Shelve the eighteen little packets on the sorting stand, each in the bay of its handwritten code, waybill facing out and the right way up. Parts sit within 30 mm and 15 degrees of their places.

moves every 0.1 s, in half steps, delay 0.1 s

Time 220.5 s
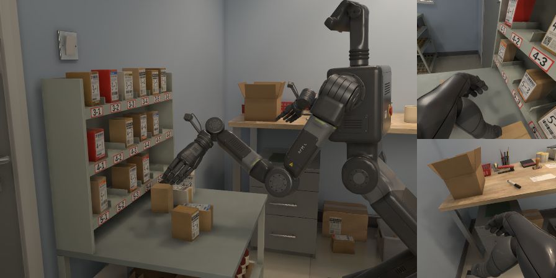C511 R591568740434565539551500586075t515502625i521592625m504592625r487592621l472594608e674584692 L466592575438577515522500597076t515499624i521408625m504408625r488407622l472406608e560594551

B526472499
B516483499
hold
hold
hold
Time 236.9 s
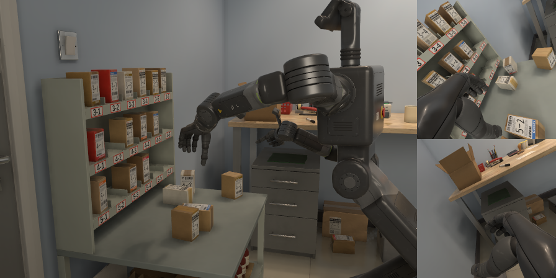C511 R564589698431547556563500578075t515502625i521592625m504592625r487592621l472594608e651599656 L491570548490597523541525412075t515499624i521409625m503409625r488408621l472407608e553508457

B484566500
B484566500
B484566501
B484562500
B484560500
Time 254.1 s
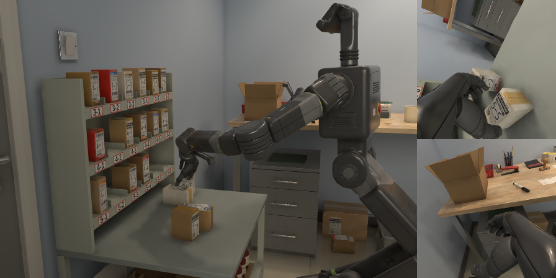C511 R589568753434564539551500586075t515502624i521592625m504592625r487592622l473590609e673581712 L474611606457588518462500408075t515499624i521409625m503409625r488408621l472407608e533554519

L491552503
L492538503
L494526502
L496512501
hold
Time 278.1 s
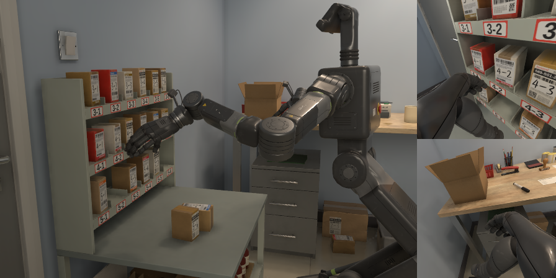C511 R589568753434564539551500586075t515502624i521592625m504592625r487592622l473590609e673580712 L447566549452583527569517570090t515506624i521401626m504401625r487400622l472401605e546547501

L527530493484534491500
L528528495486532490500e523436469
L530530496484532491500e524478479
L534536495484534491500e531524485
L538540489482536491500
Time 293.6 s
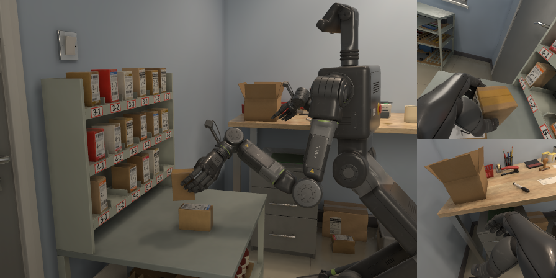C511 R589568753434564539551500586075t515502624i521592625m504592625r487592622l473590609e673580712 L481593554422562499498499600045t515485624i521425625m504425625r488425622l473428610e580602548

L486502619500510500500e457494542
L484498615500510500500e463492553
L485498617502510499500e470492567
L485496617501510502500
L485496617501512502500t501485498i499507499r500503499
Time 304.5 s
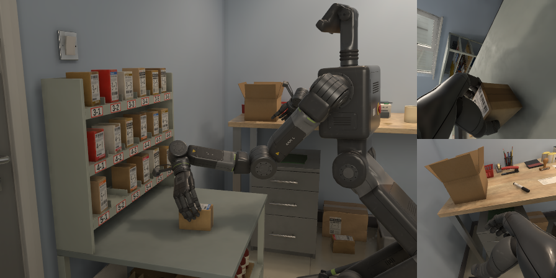C511 R589568753434564539551500586075t515502624i521592625m504592625r487592622l473590609e673581712 L486621552546588490521500598052t516489624i521422625m504421625r487422622l473423609e547585581

L495474498503500514500
L487468494504500524500
L478468491507500533500
L471466489509500539500
L467462490509500539500
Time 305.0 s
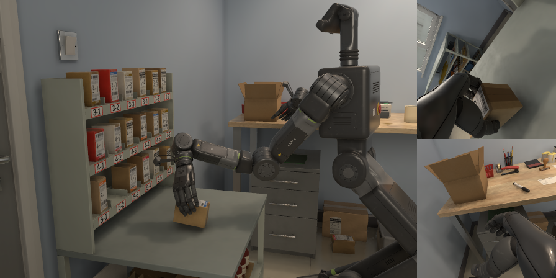C511 R589568753434564539551500586075t515502624i521592625m504592625r487592622l473590609e673581712 L482616551529596494521500598051t516489624i521422625m504423625r487423621l473426609e550587582

L464460489508500542500
L464462489508498542500
L465468491508500542500
L465474491507500540500
L465478491507500540500e518514490
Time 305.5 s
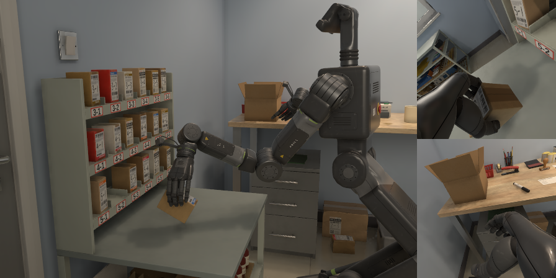C511 R589568753434564539551500586075t515502624i521592625m504592625r487592622l473590609e673581712 L472607549494600501521501598051t516489624i521422625m504423625r487423621l473426609e552589583

L467482490508500542500e519520468
L466482488508500542500e523526450
L468480488508500542500e522526440
L467478490510500541500t498485498r501503500e520522436
L468478492510500541500e521520432
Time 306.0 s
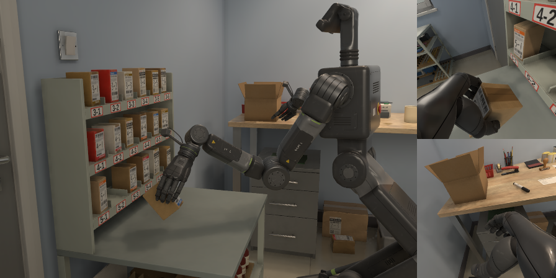C511 R589568753434564539551500586075t515502624i521592625m504592625r487592622l473590609e673580712 L462602547460591507521501598051t516489624i521422625m504423625r487423621l473426609e557593574

L468476492510502541500e518516430
L470476491509502539500e520512434
L469474490510502541500e520508453
L469472490510500541500e519506462
L471474489510502541500t500484498m501504499e518508473
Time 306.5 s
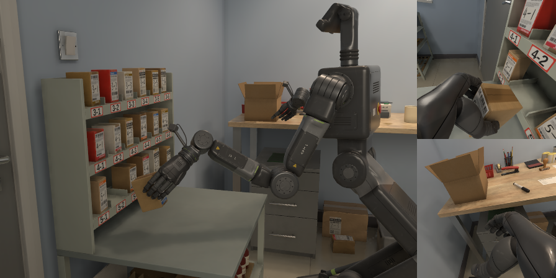C511 R589568753434564539551500586075t515502624i521592625m504592625r487592622l473590609e673580712 L452596545431571515521501598051t515489624i521423625m504423625r488423622l473426609e562597559

L473474490509502539500e515506482
L477478489509502533500
L480480492507500525500
L490488495503500514500
L496494499
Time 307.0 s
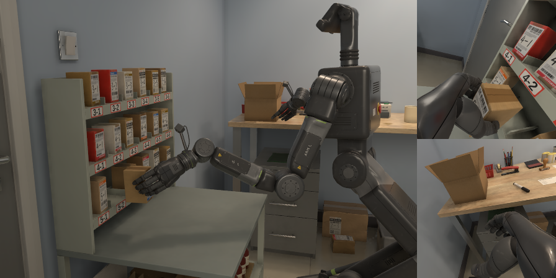C511 R589568753434564539551500586075t515502624i521592625m504592625r487592622l473590609e673580712 L446590543415548520522500597051t515489624i521423625m504423625r488423622l473426609e565598555

Lt501484499
hold
hold
L478500503500496500500
L455500509500490500500
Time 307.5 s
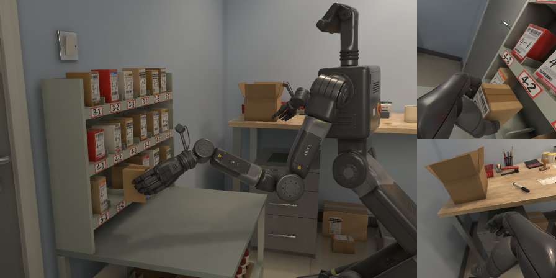C511 R589568753434564539551500586075t515502624i521592625m504592625r487592622l473590609e673580712 L445590543414547520522500597051t515489624i521423625m504423625r488423622l473426609e565598555

L436500518500490500500
L433500521
L437500519
L444498515
L452498514
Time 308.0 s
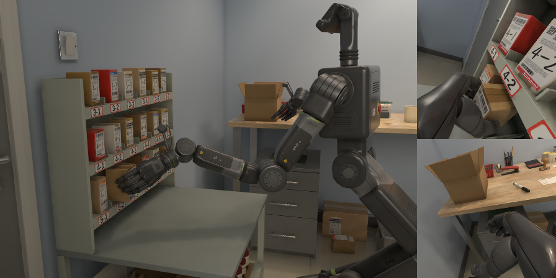C511 R589568753434564539551500586075t515502624i521592625m504592625r487592622l473590609e673580712 L430590547413547515517500599051t515489624i521423625m504423625r488423622l473426609e552592562

L458498512
L466502512e471478502
L475504507
L486508503
L494508502
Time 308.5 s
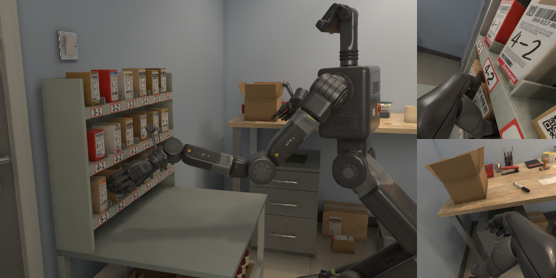C511 R589568753434564539551500586075t515502624i521592625m504592625r487592622l473590609e673581712 L420591550413547515517500599051t515489624i521423625m504423625r488423622l473426609e544586564

L498506501
hold
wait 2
L500502500t501492500i500504500m500502500r500502500
Lt499500500i500500501m500500501r500500501
L500500500t500501500i500499500m500499500r500499500l500499500
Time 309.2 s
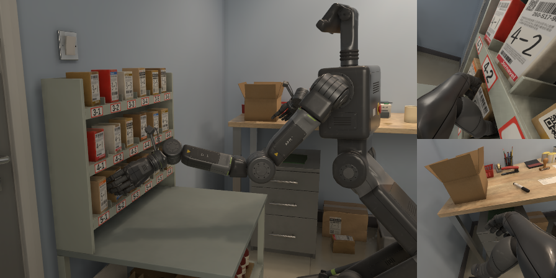C511 R589568753434564539551500586075t515502624i521592625m504592625r487592622l473590609e673581712 L420592550413547515517501599052t516490624i521423625m505423625r488423622l473426609e543585564

Lt500501500i500498500m500498500r500498500l500498500
Lt500501500i500498500m500498500r500497499l500497500
Lt500502500i500497500m500497500r500497500l500496500
Lt500507500i500491500m500491500r500489500l500487500
L504496499t499509500i500487500m500487500r500487500l500484499
L515496495t499506500
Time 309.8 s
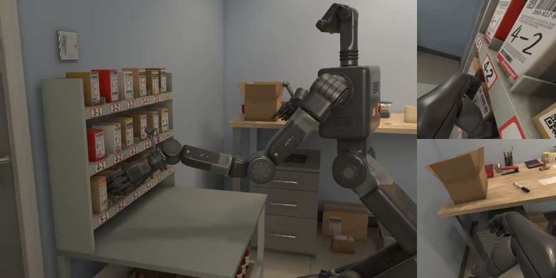C511 R589568753434564539551500586075t515502624i521592625m504592625r487592622l473590609e673581712 L420592550413547515517500598061t516494625i522418626m504418625r488417622l473419609e543585564

L533498491
L554498484l500497499
L573494477i499500500
L586490473t500499500
L596486471e578544473
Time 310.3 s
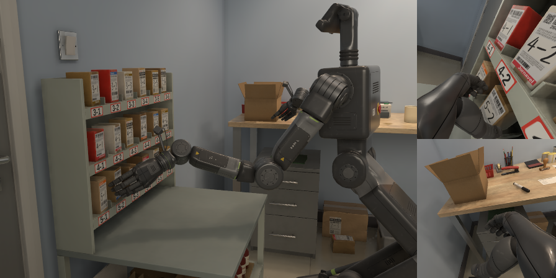C511 R589568753434564539551500586075t515502624i521592625m504592625r487592622l473590609e673581712 L429592547413547515517500599078t515500625i521407626m504407626r488407622l473406607e551591562

L596484471e577536472
L592482473e574530456
L574486477e558518448
L557488481e546512455
L531494492e526506478
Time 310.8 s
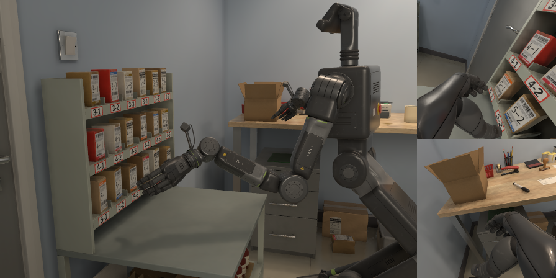C511 R589568753434564539551500586075t515502624i521592625m504592625r487592622l473590609e673581712 L452588541413547515517500599077t515499624i521407626m504407626r488407622l473405607e569600553

Le508502493
hold
hold
hold
L499498498
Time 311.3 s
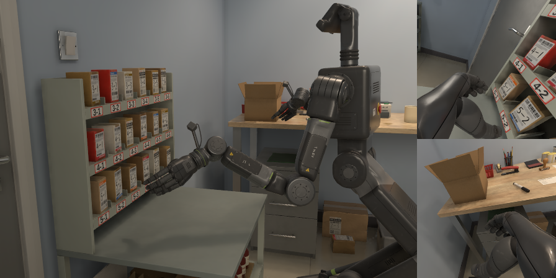C511 R589568753434564539551500586075t515502624i521592625m504592625r487592622l473590609e673581712 L456588540413547515517500599077t515499624i521407626m504407626r488407622l473405607e572600550

hold
hold
hold
hold
hold
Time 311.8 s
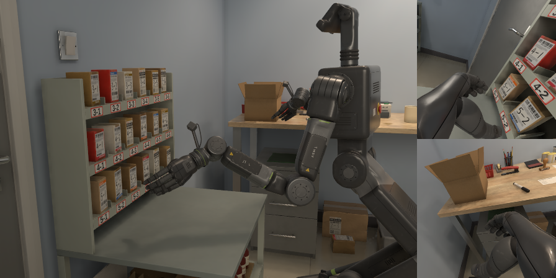C511 R589568753434564539551500586075t515502624i521592625m504592625r487592622l473590609e673581712 L456587539413547515517500599077t515499624i521407626m504407626r488407622l473405607e572600550

hold
hold
hold
hold
hold
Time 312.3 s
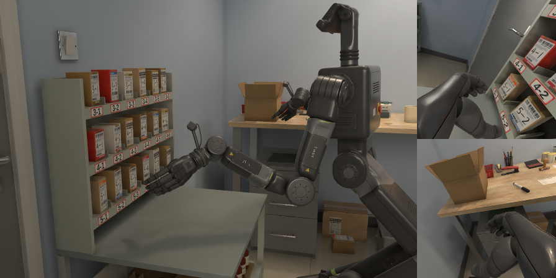C511 R589568753434564539551500586075t515502624i521592625m504592625r487592622l473590609e673581712 L456587539413547515517500599077t515499624i521407626m504407626r488407622l473405607e572600550

done
